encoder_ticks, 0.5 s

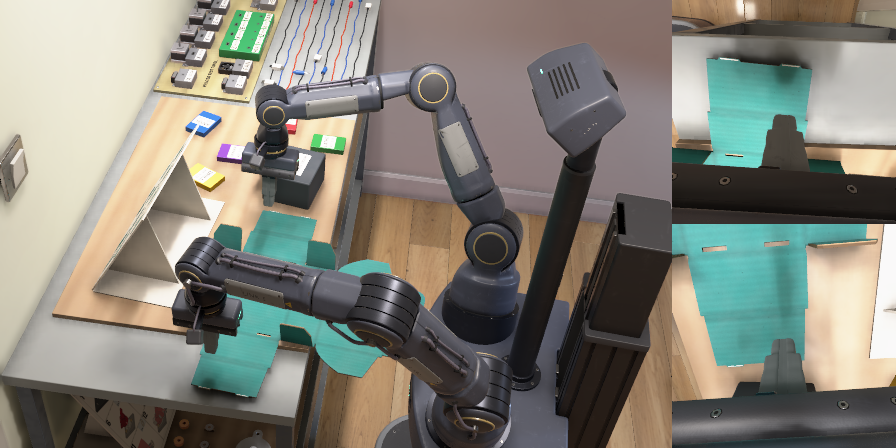R joints 7 32 22 72 -26 81 -73, 538 -201 88, 0 10 -99, 100 1 0, 0. L joints 2 31 11 73 -20 80 -77, 537 212 88, 0 -10 -100, 100 1 0, 0. Torso joints 358. Base. Camera 178 1215 1330, 11 -74 -67, -98 -20 6
2124,2417,2295,2871,1754,2969,1213,0,2066,2399,2177,2875,1815,2953,1172,0,358,0,0,2048

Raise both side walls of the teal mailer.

2195,2361,2280,3011,1698,2886,1193,0,2120,2339,2144,3018,1765,2860,1140,0,357,0,0,2048
